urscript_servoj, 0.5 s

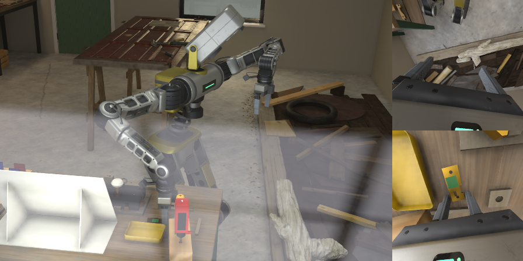R joints 87 109 -119 112 -102 60 156, 220 -503 13, 0 0 -100, -51 86 0, 37. L joints 121 51 -100 132 114 -88 79, 300 160 263, 0 0 -100, 0 100 0, 110. Torso joints 401. Base. Camera 1065 -1786 1027, -45 80 -39, 86 50 3
servoj([1.5241, 1.8952, -2.0849, 1.9492, -1.7825, 1.0487, 2.7162]) # right
rq_move(170) # right
servoj([2.1071, 0.8832, -1.7501, 2.3002, 1.9848, -1.5281, 1.3790]) # left
rq_move(0) # left
set_torso([0.401])
set_base([0.000, 0.000, 0.0000])

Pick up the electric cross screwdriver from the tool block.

servoj([1.5290, 1.9543, -1.9546, 1.9683, -1.7277, 1.1757, 2.6514]) # right
rq_move(171) # right
servoj([2.1071, 0.8820, -1.7501, 2.2997, 1.9849, -1.5280, 1.3795]) # left
set_base([0.000, 0.000, 0.0001])
